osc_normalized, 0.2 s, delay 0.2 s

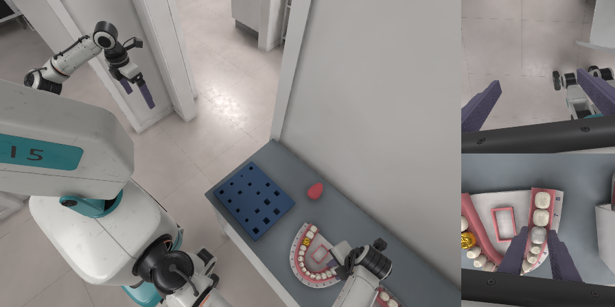R 362 -593 912, 0 0 -100, -40 -92 0, 33. L 400 330 1145, 0 0 -100, 0 -100 0, 128. Base. Camera 131 -388 1786, 37 35 -86, 62 -78 -5

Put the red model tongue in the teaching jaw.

[0.057, 0.047, 0.067, 0.000, -0.002, 0.315, 0.39, 0.000, 0.000, 0.000, 0.000, 0.000, 0.000, -1.00, 0.000, 0.000, 0.000]
